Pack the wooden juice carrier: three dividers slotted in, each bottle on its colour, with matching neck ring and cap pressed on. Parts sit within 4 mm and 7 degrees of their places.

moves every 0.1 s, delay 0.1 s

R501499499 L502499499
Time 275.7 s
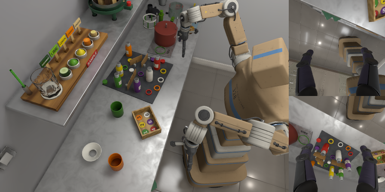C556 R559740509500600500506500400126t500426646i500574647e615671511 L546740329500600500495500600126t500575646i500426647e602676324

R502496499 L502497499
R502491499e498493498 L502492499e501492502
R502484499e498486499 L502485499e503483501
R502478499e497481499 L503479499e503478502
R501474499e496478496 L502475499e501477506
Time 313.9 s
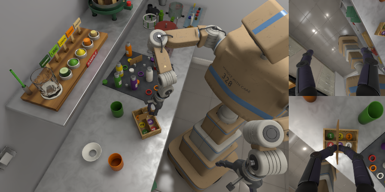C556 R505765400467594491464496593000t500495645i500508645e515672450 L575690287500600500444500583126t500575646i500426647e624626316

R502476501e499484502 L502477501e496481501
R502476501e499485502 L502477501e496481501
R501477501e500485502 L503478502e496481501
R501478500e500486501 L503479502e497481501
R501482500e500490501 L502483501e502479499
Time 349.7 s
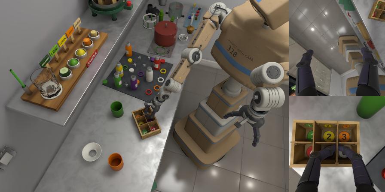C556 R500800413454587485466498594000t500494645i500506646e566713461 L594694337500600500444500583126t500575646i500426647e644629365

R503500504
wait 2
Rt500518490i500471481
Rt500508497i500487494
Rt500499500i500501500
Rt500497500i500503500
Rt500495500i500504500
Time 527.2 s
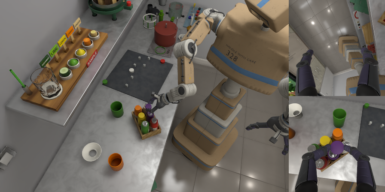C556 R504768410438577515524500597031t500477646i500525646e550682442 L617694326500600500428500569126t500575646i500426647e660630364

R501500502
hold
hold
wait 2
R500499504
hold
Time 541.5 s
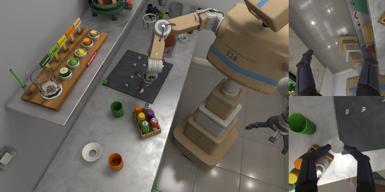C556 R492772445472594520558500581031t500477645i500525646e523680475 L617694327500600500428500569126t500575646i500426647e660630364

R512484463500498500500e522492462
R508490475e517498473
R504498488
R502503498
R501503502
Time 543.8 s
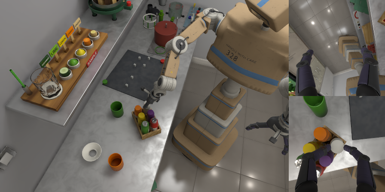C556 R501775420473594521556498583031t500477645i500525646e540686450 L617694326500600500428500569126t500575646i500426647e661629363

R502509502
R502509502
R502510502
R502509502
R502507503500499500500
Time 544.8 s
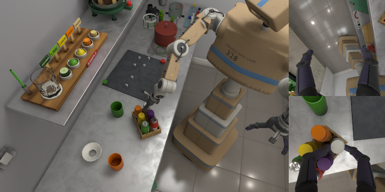C556 R501778420472594521555498583031t500478645i500525647e540687449 L617694326500600500428500569126t500575646i500426647e661629363

hold
hold
hold
R501502503
R501505503t500518493i500471488
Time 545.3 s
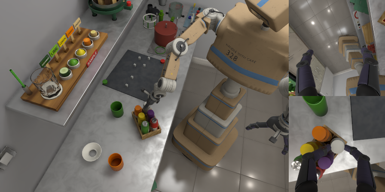C556 R501777420472594521555498583031t500478645i500525647e540686449 L617694326500600500428500569126t500575646i500426647e661629363

R502503502t500506498i500490497
Rt500499500i500501500
Rt500497500i500503500
Rt500496500i500503500
hold
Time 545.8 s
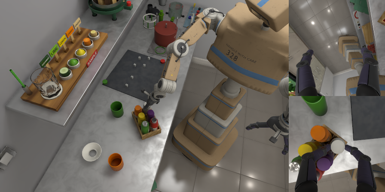C556 R501779421472594521555498583036t500476645i500528647e541688449 L617694327500600500428500569126t500575646i500426647e661629363

R501497502t500495500i500503500
R502491502t500495501i500503500
R502484503i500502500
R503480506500501500500
R504480512i500499500
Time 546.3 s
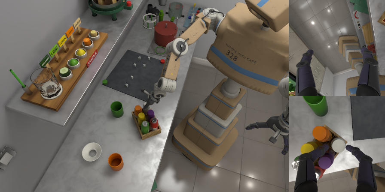C556 R501775421472594521555498583047t500469646i500533647e539684451 L617694326500600500428500569126t500575646i500426647e661629363

R507488526501502500500t500499500
R510498538501503501500e477488528
R513506547501505501500e480490529
R515510552501506500500
R515512552501506501500
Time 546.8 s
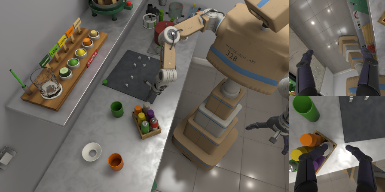C556 R506773438472593523560498580047t500468646i500532647e527677467 L617694327500600500428500569126t500575646i500426647e660630364

R515513552501507501500
R515513552502508501500
R515513552502508501500
R515512552502508502500
R515512551502508502500
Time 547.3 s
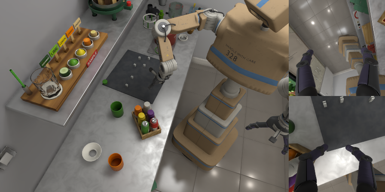C556 R513781466472592528570499571047t500468646i500532647e520682484 L617694327500600500428500569126t500575646i500426647e660630364

R515513552502508501500e495509525
R514512551502508501500
R515512552502509502500
R515513551502509502500
R514513550502508502500
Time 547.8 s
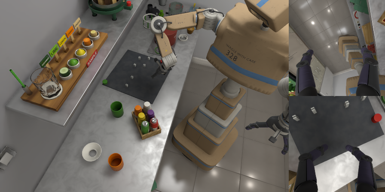C556 R521789494475590536581500559047t500468646i500532647e518688500 L617694327500600500428500569126t500575646i500426647e660630364

R514512550502508501500
R515512551502508501500
R516513551502507501500e508515542
R515513550502506501500e513517548
R514512550502506501500e516511549
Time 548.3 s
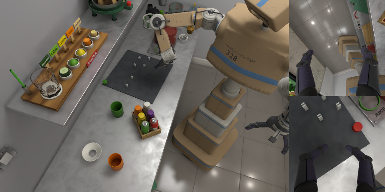C556 R528796519478588542588499548047t500468646i500532647e520694516 L617694327500600500428500569126t500575646i500426647e660630364

R514511549501505501500e519505547
R513510544500504501500e519500541
R510507534500503501500e515498529
R505503520500502501500e508497515
R503500509e504498507
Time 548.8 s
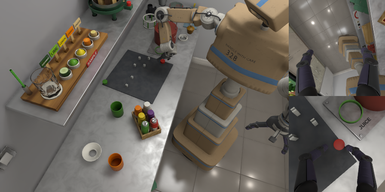C556 R534802545480587546592500540047t500468646i500532647e530696539 L617694327500600500428500569126t500575646i500426647e660630364

hold
hold
hold
hold
hold
R502499499
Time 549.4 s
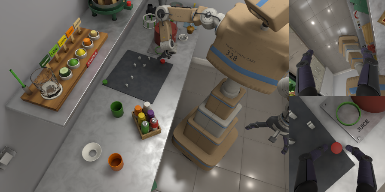C556 R535803546480587546592500539047t500468646i500532647e530696540 L617694327500600500428500569126t500575646i500426647e660630364

R502499498
hold
hold
hold
R501506500
R501513500
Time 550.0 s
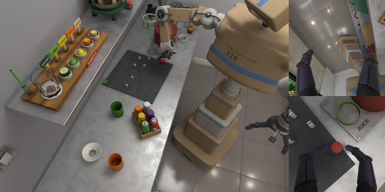C556 R535803545480587546592500539047t500468646i500532647e530696540 L617694327500600500428500569126t500575646i500426647e660630364

R501514500
R501511500
R501506500
hold
hold
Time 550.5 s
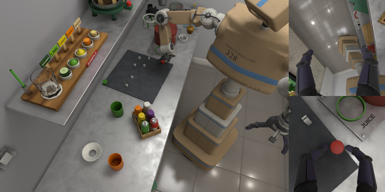C556 R535809545480587546592500539047t500468646i500532647e529700536 L617694327500600500428500569126t500575646i500426647e660630364

hold
Rt500505500i500495500
hold
Rt500505500i500495500
Rt500505500i500495500
Rt500505500i500495500
Rt500501500i500498500
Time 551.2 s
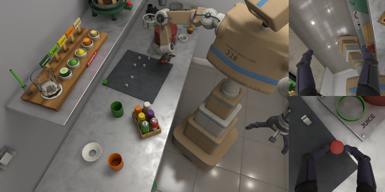C556 R535809545480587546592500539035t500475646i500527647e529700536 L617694327500600500428500569126t500575646i500426647e660630364

Rt500509497i500485495
Rt500518493i500471488
Rt500525490i500464483
hold
R502496500t500525490i500465484
R502490500
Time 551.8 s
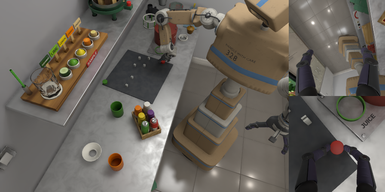C556 R535809545480587546592500539032t500476646i500524646e529700537 L617694327500600500428500569126t500575646i500426647e660630364

R501484499
R500479497
R499476486
R498475472500499500500
R496475461501497500500
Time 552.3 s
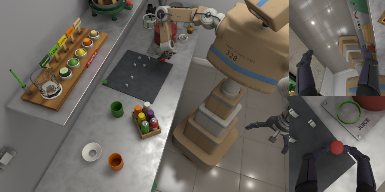C556 R534800541480587545592500539032t500476646i500524646e529696537 L617694327500600500428500569126t500575646i500426647e660630364

R495474454501496500500e480501455
R494473451501495500500e475488439
R493472453501493501500e477477433
R493470453501491501500e485473433
R494471455501490500500e493469439
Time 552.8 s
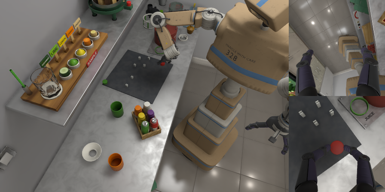C556 R530786516476587543587500549032t500476646i500524646e518689508 L617694327500600500428500569126t500575646i500426647e660630364

R494471453501488500500e499465439
R495472454501487500500e506464445
R495472453501485500500e510466453
R496473453500483500500e515465458
R495473455500481500500e516467467
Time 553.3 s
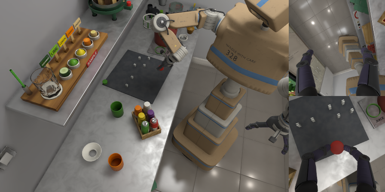C556 R527772493467587537575500567032t500476646i500524646e520674485 L617694327500600500428500569126t500575646i500426647e660630363

R495474458500481500500
R496476460500481500500e513475484
R496478462500481500500e516473484
R496479465500481500500e513476490
R496480467499481500500e509482497
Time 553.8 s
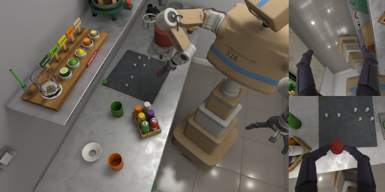C556 R523758468455586522543499590032t500476646i500524646e530655471 L617694327500600500428500569126t500575646i500426647e660630364

R497480468499481500500
R497481470500481500500
R496482472500481500500
R496483473499481500500
R497483474499481500500
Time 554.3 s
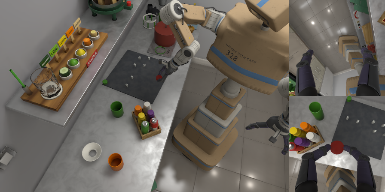C556 R520749450450587505509499600032t500476646i500524646e532648473 L617694327500600500428500569126t500575646i500426647e660630363

R497483475500482501500
R497484475500482501500
R497484475499481500500
R497484476499481500500
R497485477500480500500
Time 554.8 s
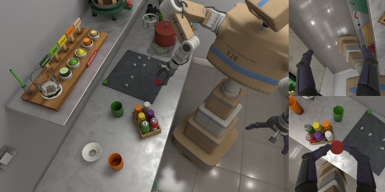C556 R518740435452587487474500597032t500476646i500524646e532644479 L617694326500600500428500569126t500575646i500426647e660630363

R497486478500480500500
R497485478499480500500e490509517
R497485479499481500500e489512516
R497486480500482500500e492508513
R498487480500481500500e495505510
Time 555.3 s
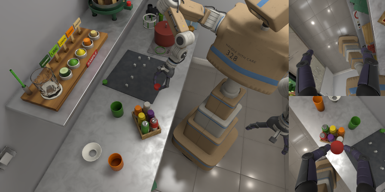C556 R516733423459587471442500581032t500476646i500524646e528646487 L617694327500600500428500569126t500575646i500426647e660630363

R498487480500480500500
R498486480499480500500
R497487480499481500500
R497487480500481501500
R497487481500481501500
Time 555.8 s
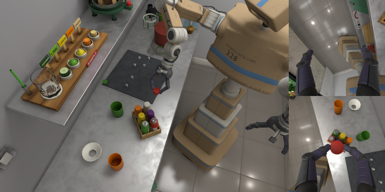C556 R514727412471587459419500558032t500476646i500524646e526648491 L617694327500600500428500569126t500575646i500426647e660630363

R498487482499481500500
R498488483499482500500
R499490486500486500500
R500493491500490500500
R501496495499494500500
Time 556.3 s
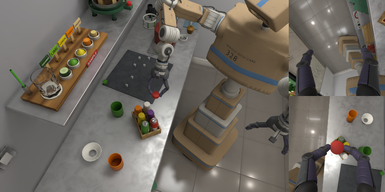C556 R512721402486587452404500527032t500476646i500524646e526648489 L617694327500600500428500569126t500575646i500426647e660630363

hold
hold
R501498501
hold
R502500501 L502501501
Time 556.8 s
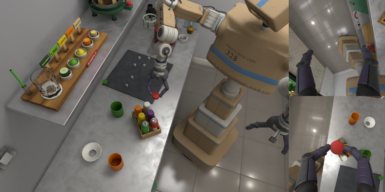C556 R512721401488586451403500524032t500476646i500524646e526648489 L617694327500600500428500569126t500575646i500426647e660630363

R502504501e500507496 L502505501e497506502
R501510500e499516496 L502511502e497512502
R501515501e498524496 L502516502e496519501
R501520501e497528497 L502521501e497522499
R501524501e497530496 L502525501e500524496
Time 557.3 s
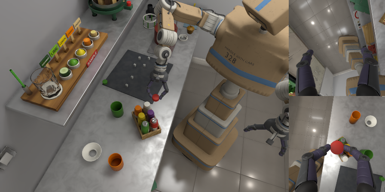C556 R512728401488586451403500524032t500476646i500524646e525657489 L617701327500600500428500569126t500575646i500426647e661636363

R502523500e497529496 L503524501e500524496
R502521501e498526496 L503522502e498523498
R502519501e499525496 L502520502e496522500
R502519501e499525496 L502520502e496522500
R501519501e499525496 L502520501e496522500
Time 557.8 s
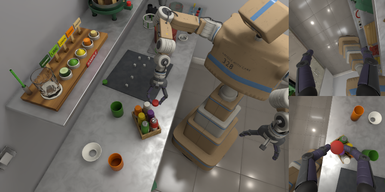C556 R512740401488586451403500524032t500476646i500524646e524671489 L617714327500600500428500569126t500575646i500426647e662647362

R501519501e499525496 L502520501e496523501
R501520500e499526496 L502521501e496523500
R502521501e498527496 L502522501e497523500
R501520501e498526496 L502520501e497522500
R501519501e499525496 L502519501e496522500
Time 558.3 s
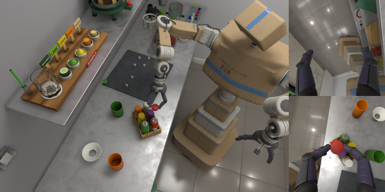C556 R512753401488586451403500524032t500476646i500524646e523685489 L617726327500600500428500569126t500575646i500426647e662659362

R501517501e499523496 L502519501e496521501
R502519501e499525496 L502521501e497522500
R502520500e498527496 L502521502e497523500
R502521500e498528495 L501521501e497523500
R501518501e498526496 L502519501e496521501
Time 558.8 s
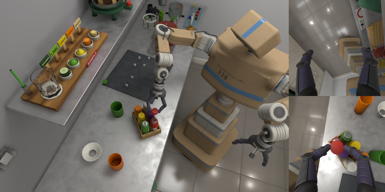C556 R512763401488586451403500524032t500476646i500524646e522696489 L617736327500600500428500569126t500575646i500426647e662668362

R501514501e499524496 L502515501e495520503
R501508501e499518496 L502508502e494515504
Re499510496
hold
hold
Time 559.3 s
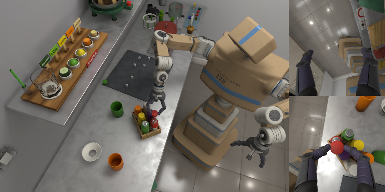C556 R512768401488586451403500524032t500476646i500524646e521706489 L617741327500600500428500569126t500575646i500426647e662675363

hold
hold
hold
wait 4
R501499495
R501501489
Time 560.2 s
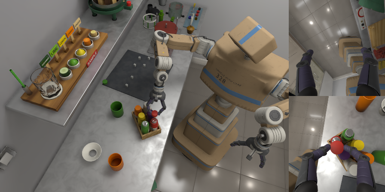C556 R512768400488586451403500524032t500476646i500524646e521706488 L617742327500600500428500569126t500575646i500426647e662675363

R500507486
R500512488
R501512493
R501510498
R501509501
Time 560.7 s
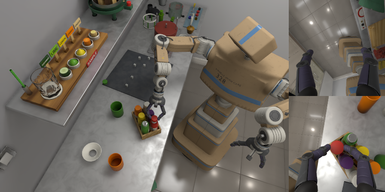C556 R512774394488587451403500524032t500476646i500524646e522709483 L617742327500600500428500569126t500575646i500426647e662675363

R501509501
R502509501
R502509501
R501509501
R501510502
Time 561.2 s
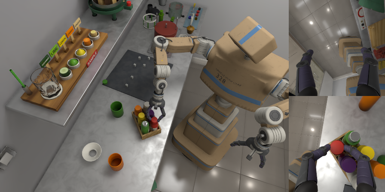C556 R512779395488586451403500524032t500476645i500525646e521712483 L617742327500600500428500569126t500575646i500426647e662675363

R501509502t500524489i500465485
R501507502
R501502502
R501497501
R501494501
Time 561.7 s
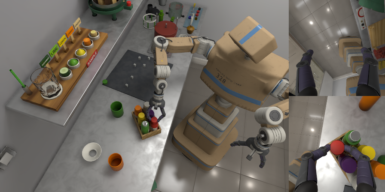C556 R512779395488586451403500524031t500477645i500525646e521712483 L617742327500600500428500569126t500575646i500426647e662675363

R501492501
R501492500
hold
hold
hold
